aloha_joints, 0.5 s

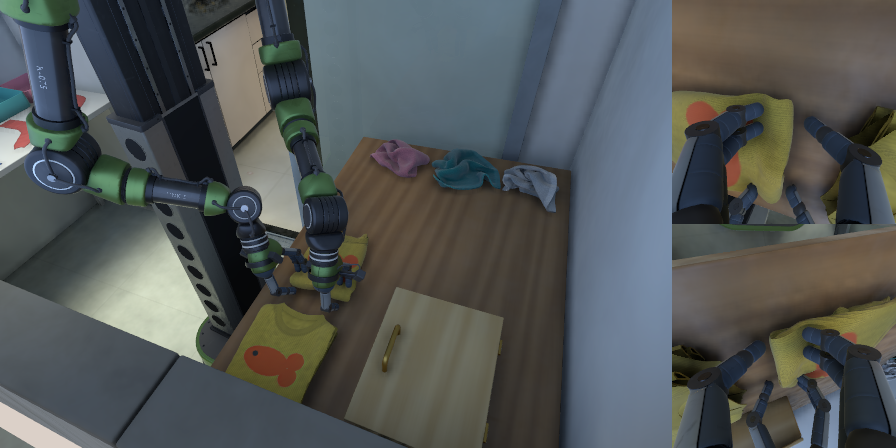R joints -32 -30 100 -31 -67 -42, 299 -128 26, 35 34 -87, -12 94 32, 40, tips 0 -29 145, 12 28 147, -12 28 146. L joints -46 15 59 16 -52 134, 416 -120 25, 6 25 -97, 12 -96 -24, 44, tips 0 31 146, 12 -30 147, -12 -30 146. Torso joints 795. Base. Camera 744 -607 813, -39 61 -69, 87 48 -7
[-0.805, 0.268, 1.027, 0.273, -0.899, 2.333, 0.35, 0.000, 0.031, 0.146, 0.012, -0.030, 0.147, -0.012, -0.030, 0.146, -0.564, -0.518, 1.744, -0.543, -1.163, -0.725, 0.32, 0.000, -0.029, 0.145, 0.012, 0.028, 0.147, -0.012, 0.028, 0.146, 0.795, 0.000, 0.000, 0.000]

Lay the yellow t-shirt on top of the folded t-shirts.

[-0.805, 0.268, 1.018, 0.258, -0.903, 2.339, 0.25, 0.000, 0.024, 0.146, 0.012, -0.023, 0.147, -0.012, -0.024, 0.146, -0.572, -0.513, 1.730, -0.532, -1.149, -0.713, 0.12, 0.000, -0.013, 0.141, 0.012, 0.015, 0.144, -0.012, 0.016, 0.144, 0.795, 0.000, 0.000, 0.000]
